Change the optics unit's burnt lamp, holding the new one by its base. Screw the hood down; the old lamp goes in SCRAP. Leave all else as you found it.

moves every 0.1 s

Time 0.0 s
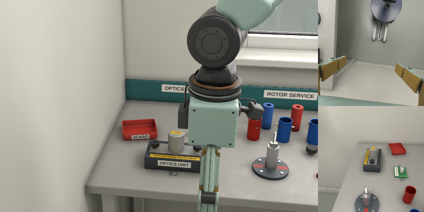C527 R523635408500600500486500401176e597462382

hold
B504500500
B516500500
B531500500
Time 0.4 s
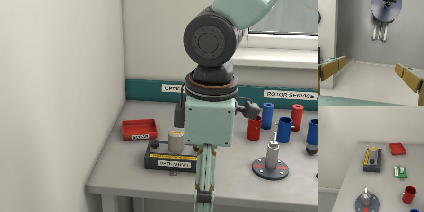C527 R520635409499600500486500401176e594461382

B545500500
B553500500
B555500500
B550500500
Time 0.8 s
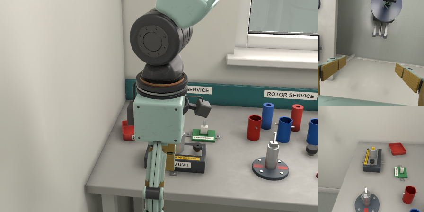C527 R500635412500600500486500401176e574462385

B541500500
B529500500
B513500500
hold
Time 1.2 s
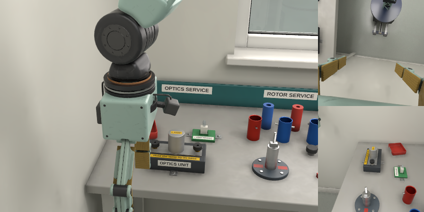C527 R487635413501600500486500401176e560462387

hold
hold
hold
hold
hold
